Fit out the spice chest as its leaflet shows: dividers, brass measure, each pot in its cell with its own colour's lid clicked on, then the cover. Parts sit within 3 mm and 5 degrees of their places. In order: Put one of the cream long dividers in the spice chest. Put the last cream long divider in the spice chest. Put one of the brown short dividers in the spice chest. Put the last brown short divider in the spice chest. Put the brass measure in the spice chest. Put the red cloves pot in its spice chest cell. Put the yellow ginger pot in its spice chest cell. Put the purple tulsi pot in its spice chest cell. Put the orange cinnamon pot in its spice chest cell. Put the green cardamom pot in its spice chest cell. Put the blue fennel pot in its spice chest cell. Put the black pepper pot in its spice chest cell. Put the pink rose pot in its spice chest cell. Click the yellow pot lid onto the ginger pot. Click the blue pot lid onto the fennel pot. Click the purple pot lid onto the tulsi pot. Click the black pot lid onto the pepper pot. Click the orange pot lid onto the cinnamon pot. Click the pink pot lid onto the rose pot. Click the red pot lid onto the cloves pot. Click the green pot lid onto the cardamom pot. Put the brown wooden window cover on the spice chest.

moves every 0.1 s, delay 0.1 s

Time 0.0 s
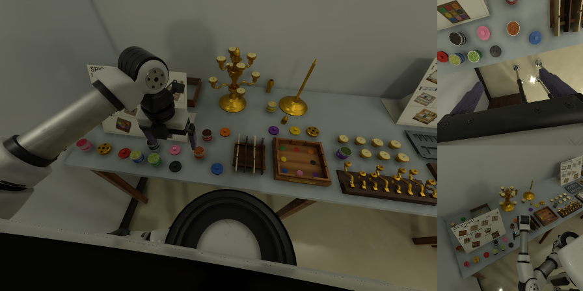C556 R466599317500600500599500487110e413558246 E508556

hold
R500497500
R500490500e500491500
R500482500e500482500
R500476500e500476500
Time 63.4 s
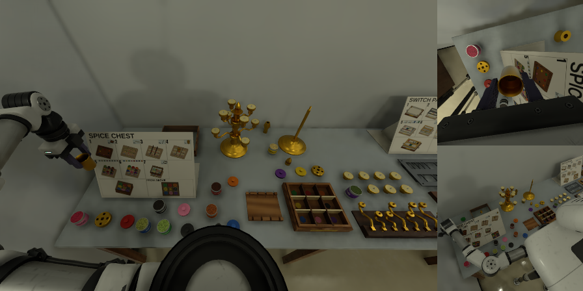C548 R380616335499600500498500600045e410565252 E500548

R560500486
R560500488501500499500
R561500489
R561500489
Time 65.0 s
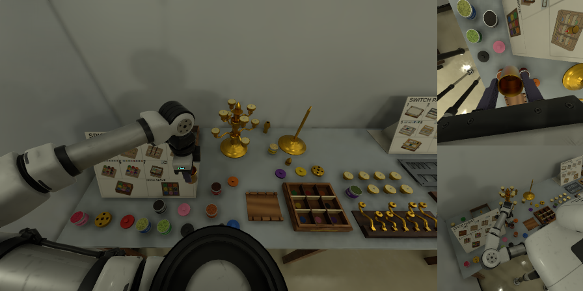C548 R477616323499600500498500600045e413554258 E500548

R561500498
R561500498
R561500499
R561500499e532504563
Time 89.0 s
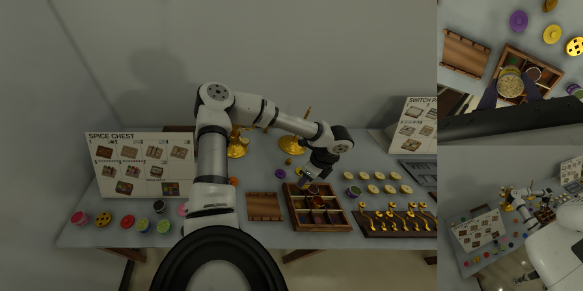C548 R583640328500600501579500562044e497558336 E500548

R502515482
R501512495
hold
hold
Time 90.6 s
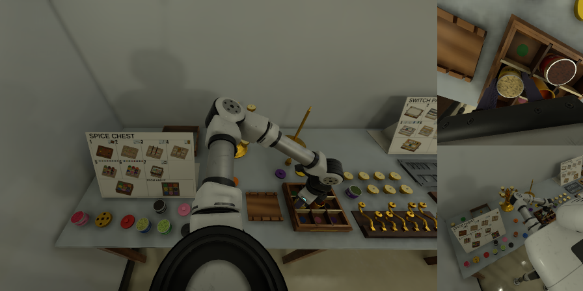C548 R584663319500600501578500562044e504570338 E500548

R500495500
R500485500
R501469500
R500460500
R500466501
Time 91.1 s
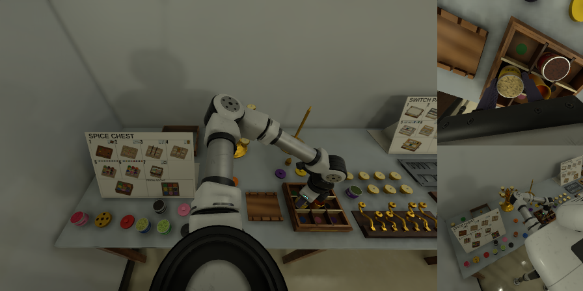C548 R584657319500600500578500562044e502567337 E500548

R500479501
R500491500
hold
hold
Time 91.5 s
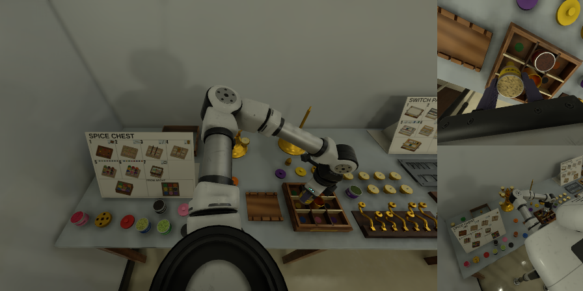C548 R584647319500600500579500562044e501561336 E500548

hold
R500508500
R500515500
R500523500
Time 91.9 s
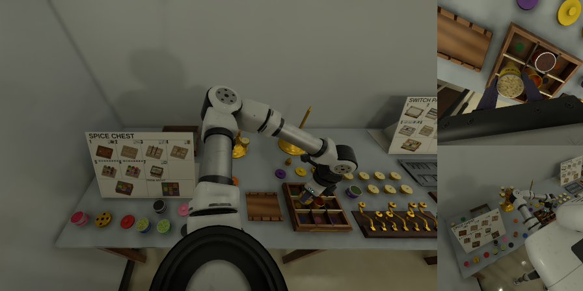C548 R584649319500600500578500562044e501561337 E500548

R500526500
R500527499
R500525500
R500519500
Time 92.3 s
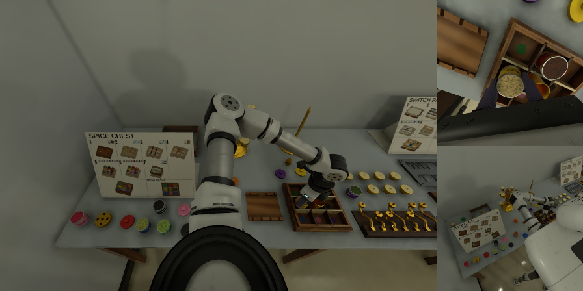C548 R584659319500600500578500562044e503567337 E500548

R499512500
R500505499
hold
hold
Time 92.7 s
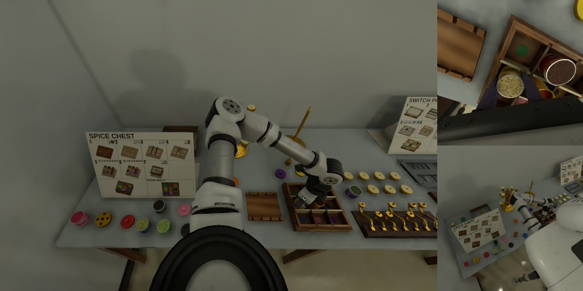C548 R584663319500600501578499562044e504570338 E500548

R500495500
R500485500
R500469500
R500460500
R500466501
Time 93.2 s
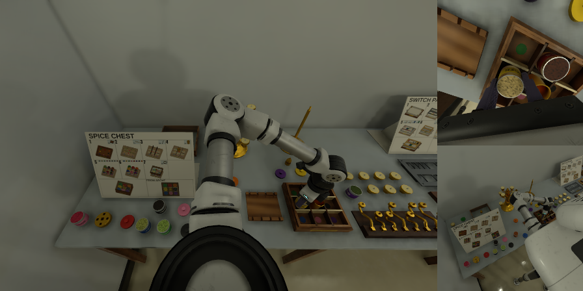C548 R584657319500600500578500562044e502567337 E500548

R500479501
R500491500
hold
hold
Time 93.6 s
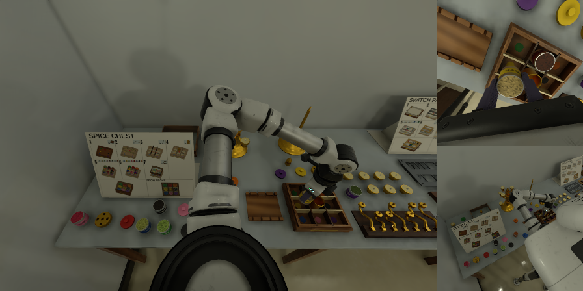C548 R584647319500600500579500562044e501561336 E500548

hold
R500508500
R500516500
R500523499
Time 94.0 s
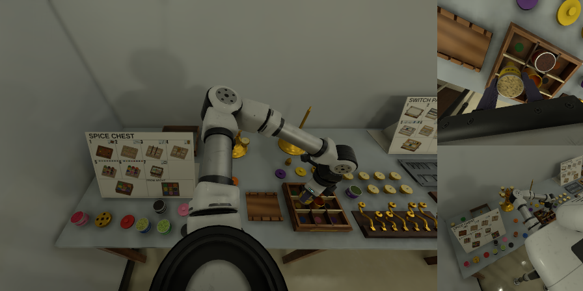C548 R584649319500600500578500562044e501561337 E500548

R500525500
R499527500
R499525500
R500519499
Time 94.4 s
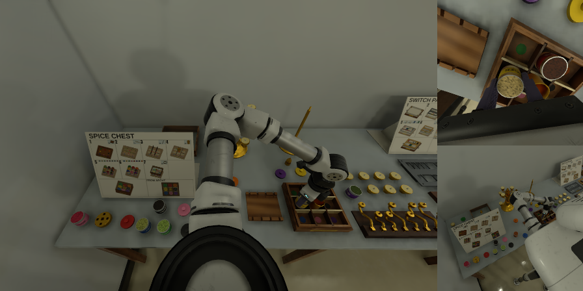C548 R584659319500600500578500562044e503567337 E500548

R500512500
R500506500
R500504500
hold
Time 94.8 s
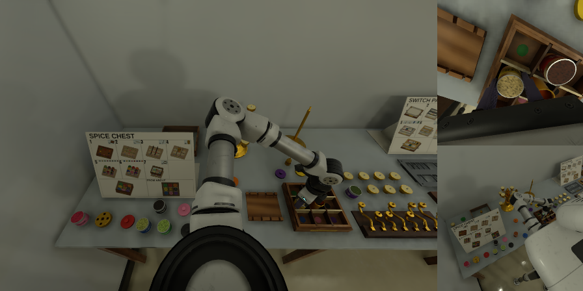C548 R584663319500600501578500562044e504570338 E500548

hold
R500502500500500500511
R500501500
hold
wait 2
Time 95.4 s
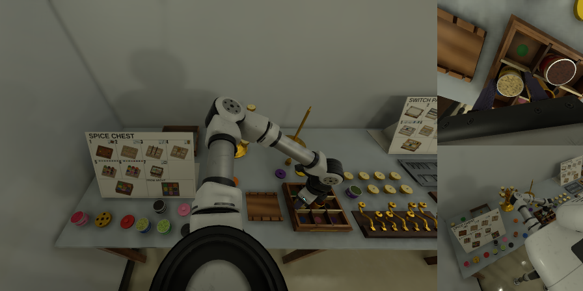C548 R584662319500600501578499562055e504570338 E500548

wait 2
R500491500
R502481501
R511468503500503500500
R523464506500508500500
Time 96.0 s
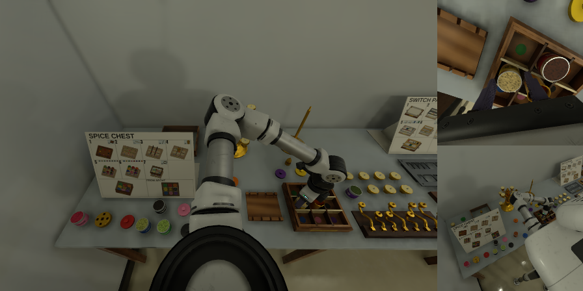C548 R585658319500600500579499562055e503568337 E500548

R539473509500514500500
R550487511500518501500
R556498511499520501500
R557500512500521500500
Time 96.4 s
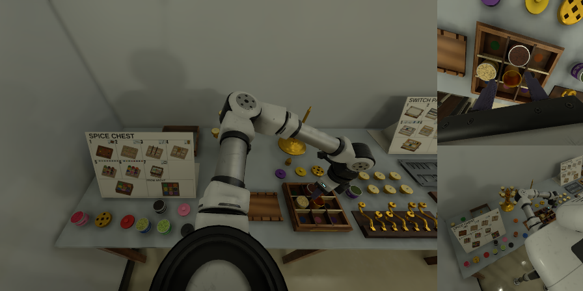C548 R601648323500600500589500545055e513565336 E500548

R556501512500521500500
R556501513501522500500
R557502513500521500500
R557502513500521499500
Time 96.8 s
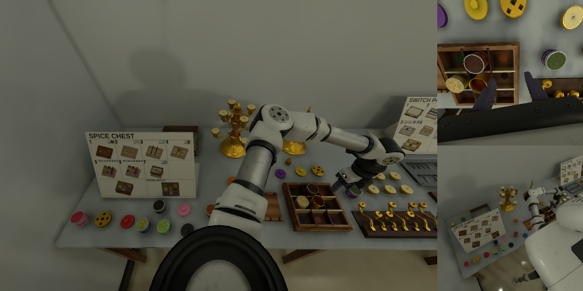C548 R624648328499600499599501517055e534571331 E500548

R556503513501520499500
R551506512501518499500
R536512508501511500500
R518517504501505500500
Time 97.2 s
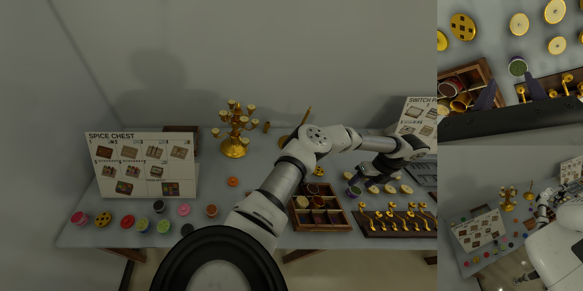C548 R645650332500600498600500491055e555578319 E500548

R506513503
hold
hold
hold
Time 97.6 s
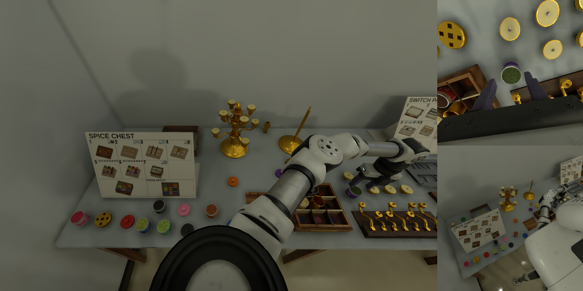C548 R648654333500600499599500489055e561582314 E500548

R500505498
R501511497
R501518497
R501522498
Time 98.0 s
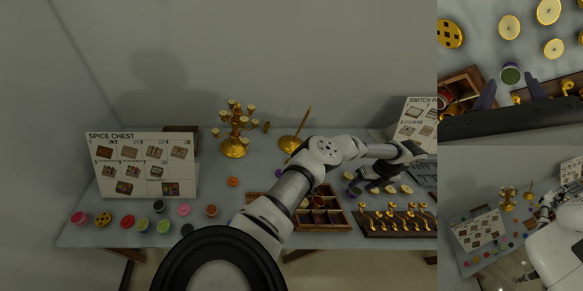C548 R648656332500600500599500489055e561583314 E500548

R499521499
R500516500
R500508500
hold
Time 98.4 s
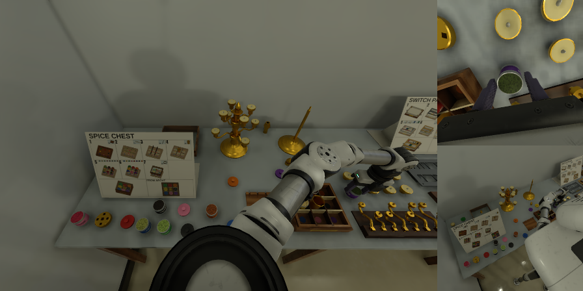C548 R648664332500600499599500489055e562587312 E500548

hold
hold
R500500500500500500460
R500500500500500500460
R500500500500500500460
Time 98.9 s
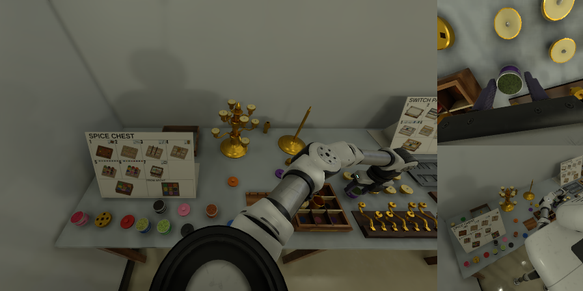C548 R648664332500600499599500489054e562587312 E500548

R500500500500500500460
R500500500500500500490
R500500500500500500490
R500500500500500500490
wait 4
R500492500
R500482500
R499466500
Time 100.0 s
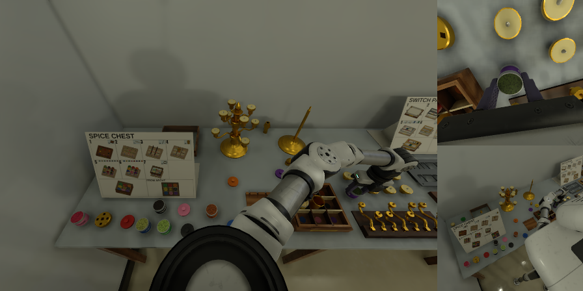C548 R648663332500600499599500489044e562587312 E500548

R497456498
R488453490
R477458480
R466471473500500500500
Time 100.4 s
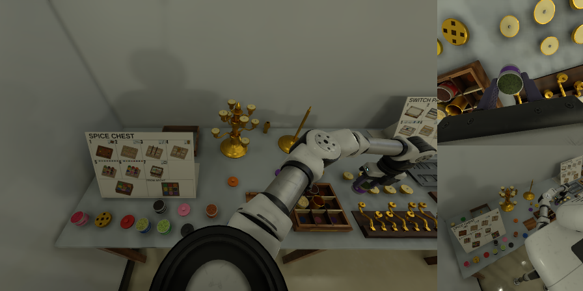C548 R646648330500600500599500489044e558578317 E500548

R460482468
R456492464499500500500
R456497463
R458503465
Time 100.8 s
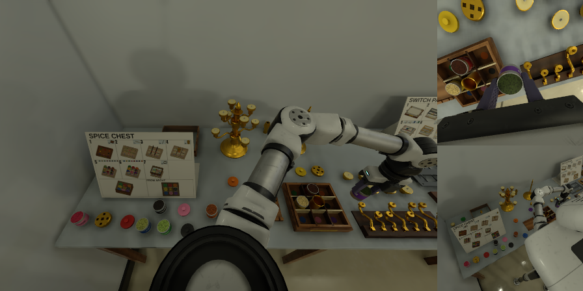C548 R631639318501600501599500489044e542568327 E500548

R462508468
R474514479
R488517489
R497513497
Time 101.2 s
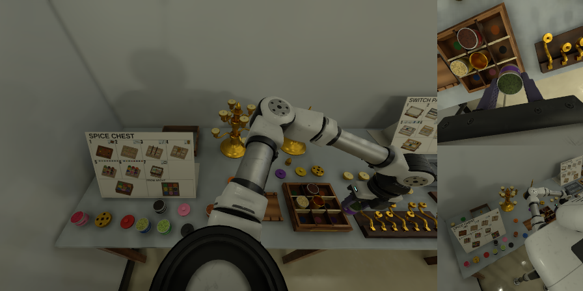C548 R617642306500600501599500488044e532566331 E500548

R499506498
hold
R500500500
hold
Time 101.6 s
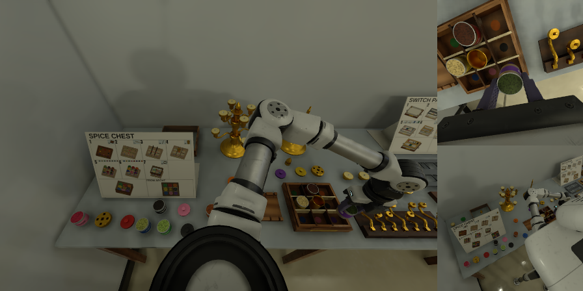C548 R616645305500600500599500489044e532567331 E500548

R500504499e502499499
R500510497e503502499
R500518496e502508500
R500523497e503512500
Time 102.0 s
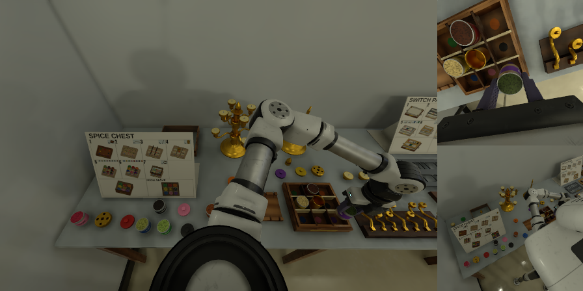C548 R616648305500600500599500489044e533567331 E500548

R499527498e503514500
R499526499e502512500
R500522499
R500516499
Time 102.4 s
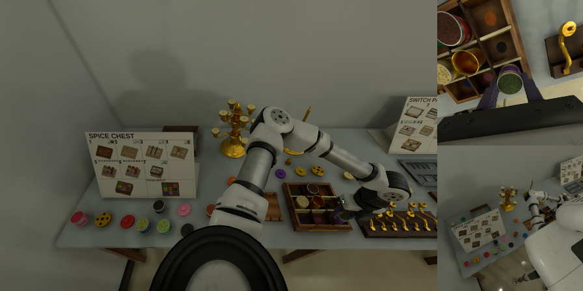C548 R616658304500600500599500489044e534573331 E500548

R500509500
hold
hold
R500501500499500500511
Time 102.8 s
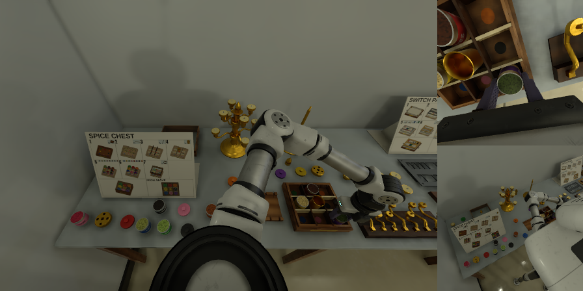C548 R616661304500600500599500489044e535575331 E500548

hold
hold
hold
R500500500
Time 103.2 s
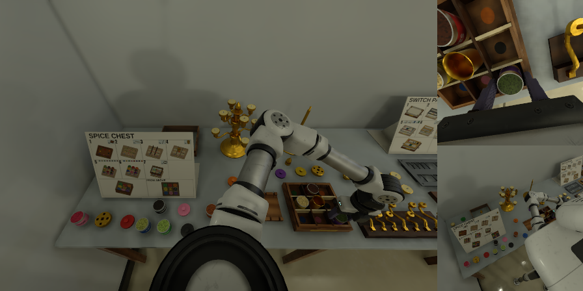C548 R616662304500600499599500489055e535575331 E500548

hold
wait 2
R500491500
R499481501
R493468503
